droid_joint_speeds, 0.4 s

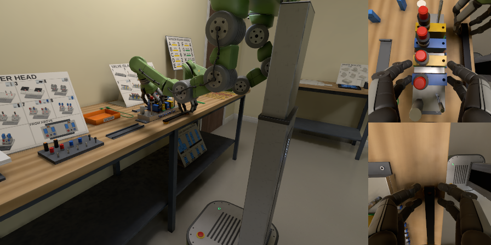R joints -15 -33 73 70 125 141 -40, 414 -106 27, 0 0 -100, -100 -1 0, 33, tips 18 -25 147, 18 25 146, -18 25 146, -18 -25 147. L joints -3 1 52 61 158 139 141, 534 51 85, 0 -50 -87, -100 0 0, 71, tips 18 43 146, 18 -44 146, -18 -45 146, -18 45 147. Torso joints 722. Base. Camera -243 961 397, 50 -80 -34, -84 -55 4

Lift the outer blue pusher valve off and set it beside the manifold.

[0.00, 0.00, 0.00, 0.00, 0.00, 0.00, 0.00, 0.73, 0.000, 0.000, 0.000, 0.000, 0.000, 0.000, 0.000, 0.000, 0.000, 0.000, 0.000, 0.000, 0.00, 0.00, 0.00, 0.00, 0.00, 0.00, 0.00, 0.58, 0.000, -0.010, -0.001, 0.000, 0.022, -0.001, 0.000, 0.016, -0.001, 0.000, -0.023, -0.001, 0.000, 0.000, 0.000, 0.000]
